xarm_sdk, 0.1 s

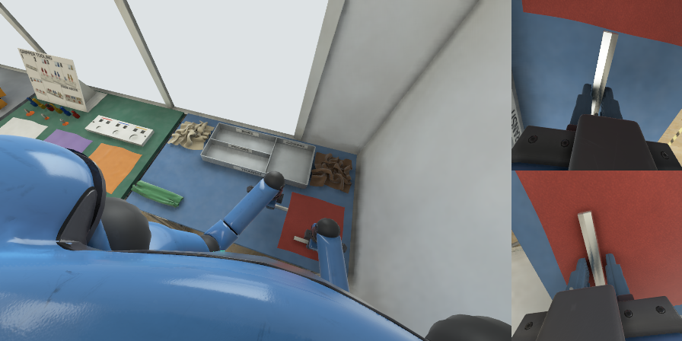R 318 -160 21, 0 0 -100, 100 -2 0, 28. L 417 49 65, 0 0 -100, -100 2 0, 17. Base. Camera 95 20 896, 49 15 -86, 29 -96 0
right.set_servo_cartesian([317.5, -160.4, 21.0, -180.0, 0.0, 88.6])
right.set_gripper_position(250)
left.set_servo_cartesian([417.2, 49.4, 65.1, -179.8, -0.2, -91.2])
left.set_gripper_position(158)
base.move(0.0, 0.0, 0.0)

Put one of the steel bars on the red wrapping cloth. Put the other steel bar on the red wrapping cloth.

right.set_servo_cartesian([316.4, -161.3, 34.3, -180.0, 0.0, 88.1])
left.set_servo_cartesian([412.5, 41.1, 64.4, -179.8, -0.2, -91.3])
left.set_gripper_position(4)
base.move(0.0, 0.1, 0.0)
